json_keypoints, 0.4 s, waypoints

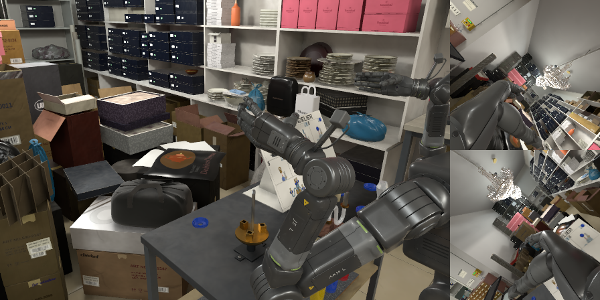R 450 -119 478, 19 98 4, 98 -19 5, 96, tips 15 -12 123, 21 106 124, 4 106 125, -13 107 122, -28 104 102. L 296 409 474, 82 -55 16, -50 -83 -27, 96, tips 15 12 123, 21 -106 124, 4 -106 125, -13 -107 122, -28 -104 102. Base. Camera -298 872 666, 81 -47 -36, -50 -87 1
{"right": {"points": [426.6, -236.4, 473.6, 392.9, -107.4, 475.1, 506.6, -130.0, 480.8], "thumb": [14.9, -12.0, 123.1], "index": [21.1, 105.6, 124.2], "middle": [3.9, 106.3, 125.3], "ring": [-12.6, 106.7, 121.6], "little": [-28.2, 104.4, 102.2]}, "left": {"points": [197.0, 474.8, 455.5, 267.1, 361.4, 459.0, 324.6, 457.3, 489.9], "thumb": [15.0, 12.0, 123.1], "index": [21.1, -105.6, 124.2], "middle": [3.9, -106.2, 125.3], "ring": [-12.6, -106.9, 121.5], "little": [-28.2, -104.4, 102.2]}, "base": [0.0, 0.0, 0.000]}

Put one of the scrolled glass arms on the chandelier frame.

{"right": {"points": [425.8, -233.5, 474.4, 392.2, -104.5, 475.6, 505.9, -127.2, 481.4]}, "left": {"points": [196.3, 477.7, 454.6, 266.2, 364.3, 458.2, 323.8, 460.2, 489.1]}, "base": [-48.7, 106.6, -0.001]}
